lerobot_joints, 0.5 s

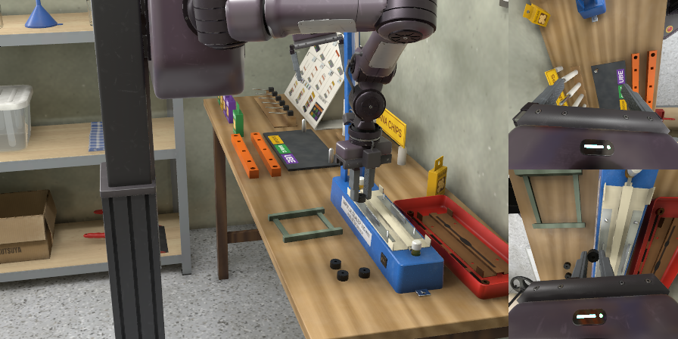R joints 96 28 -125 112 -58 -6 -108, 381 -111 114, -1 0 -100, 99 15 -1, 21. L joints 134 79 -131 126 -74 4 -150, 412 304 280, 19 -11 -98, -94 27 -21, 110. Torso joints 790. Base. Camera -105 -1372 726, 18 91 -38, 98 -20 -1
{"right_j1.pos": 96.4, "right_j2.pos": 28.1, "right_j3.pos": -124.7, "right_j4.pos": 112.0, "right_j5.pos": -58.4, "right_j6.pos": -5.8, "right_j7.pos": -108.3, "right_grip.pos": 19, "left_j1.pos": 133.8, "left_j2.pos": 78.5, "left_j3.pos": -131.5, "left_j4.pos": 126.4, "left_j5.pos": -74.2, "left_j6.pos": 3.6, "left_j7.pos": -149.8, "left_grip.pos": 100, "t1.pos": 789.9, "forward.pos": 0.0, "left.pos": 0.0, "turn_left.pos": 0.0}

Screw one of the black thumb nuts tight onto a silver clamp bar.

{"right_j1.pos": 96.5, "right_j2.pos": 14.4, "right_j3.pos": -126.5, "right_j4.pos": 101.9, "right_j5.pos": -54.3, "right_j6.pos": -0.4, "right_j7.pos": -143.5, "right_grip.pos": 0, "left_j1.pos": 133.8, "left_j2.pos": 78.4, "left_j3.pos": -131.4, "left_j4.pos": 126.6, "left_j5.pos": -74.2, "left_j6.pos": 3.6, "left_j7.pos": -149.5, "left_grip.pos": 100, "t1.pos": 789.9, "forward.pos": -0.2, "left.pos": 0.0, "turn_left.pos": 0.0}
